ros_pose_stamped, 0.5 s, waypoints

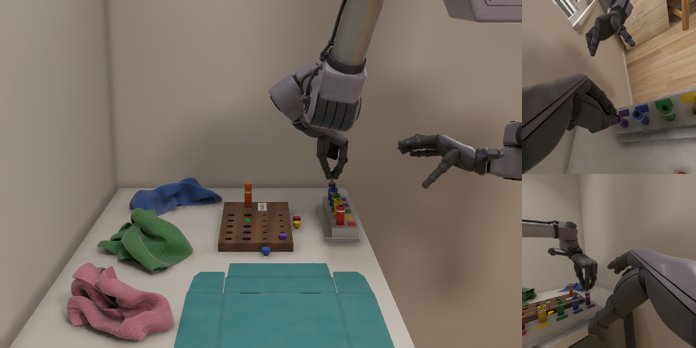R 489 60 132, -6 89 -44, 70 35 62, 96, tips 15 -12 123, 26 105 124, 5 106 125, -16 106 122, -40 102 103. L 521 251 100, 2 -2 -100, -34 94 -3, 0, tips 15 -40 125, 21 -54 126, 5 -53 125, -12 -42 58, -28 -39 52. Base. Camera -1129 424 533, 97 0 -25, 0 -100 0
right_pose: {position: {x: 0.4889, y: 0.0604, z: 0.1316}, orientation: {x: -0.307, y: -0.792, z: -0.478, w: 0.223}}
right_gripper: {position: 0.0960}
right_thumb: {thumb_x: 0.0151, thumb_y: -0.0121, thumb_z: 0.1231}
right_index: {index_x: 0.0259, index_y: 0.1055, index_z: 0.1244}
right_middle: {middle_x: 0.0050, middle_y: 0.1064, middle_z: 0.1253}
right_ring: {ring_x: -0.0161, ring_y: 0.1062, ring_z: 0.1217}
right_little: {little_x: -0.0397, little_y: 0.1020, little_z: 0.1032}
left_pose: {position: {x: 0.5213, y: 0.2513, z: 0.1004}, orientation: {x: -0.175, y: 0.984, z: -0.014, w: 0.010}}
left_gripper: {position: 0.0000}
left_thumb: {thumb_x: 0.0153, thumb_y: -0.0397, thumb_z: 0.1246}
left_index: {index_x: 0.0210, index_y: -0.0541, index_z: 0.1257}
left_middle: {middle_x: 0.0050, middle_y: -0.0534, middle_z: 0.1253}
left_ring: {ring_x: -0.0116, ring_y: -0.0419, ring_z: 0.0578}
left_little: {little_x: -0.0276, little_y: -0.0394, little_z: 0.0522}
base: {forward: 0.0000, left: 0.0000, turn_left: 0.000}

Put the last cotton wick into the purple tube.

right_pose: {position: {x: 0.4885, y: 0.0604, z: 0.1314}, orientation: {x: -0.306, y: -0.792, z: -0.478, w: 0.223}}
right_thumb: {thumb_x: 0.0150, thumb_y: -0.0120, thumb_z: 0.1231}
right_index: {index_x: 0.0259, index_y: 0.1054, index_z: 0.1244}
right_ring: {ring_x: -0.0161, ring_y: 0.1062, ring_z: 0.1218}
left_pose: {position: {x: 0.5213, y: 0.2512, z: 0.0915}, orientation: {x: -0.175, y: 0.984, z: -0.016, w: 0.011}}
left_gripper: {position: 0.0026}
left_thumb: {thumb_x: 0.0152, thumb_y: -0.0374, thumb_z: 0.1250}
left_index: {index_x: 0.0210, index_y: -0.0551, index_z: 0.1256}
left_middle: {middle_x: 0.0050, middle_y: -0.0545, middle_z: 0.1253}
left_ring: {ring_x: -0.0118, ring_y: -0.0422, ring_z: 0.0574}
left_little: {little_x: -0.0278, little_y: -0.0393, little_z: 0.0521}
